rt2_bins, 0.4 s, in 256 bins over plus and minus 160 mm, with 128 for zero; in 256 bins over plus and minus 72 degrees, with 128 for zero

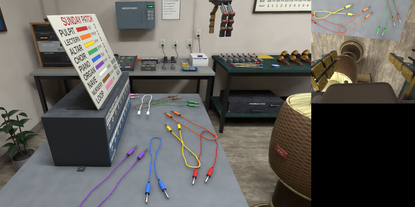R 415 -269 399, 0 0 -100, 0 -100 0, 132. Base. Camera 782 590 494, -10 -90 -42, -99 12 -1

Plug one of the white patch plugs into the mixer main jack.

0 128 128 128 128 128 128 0 129 61 141
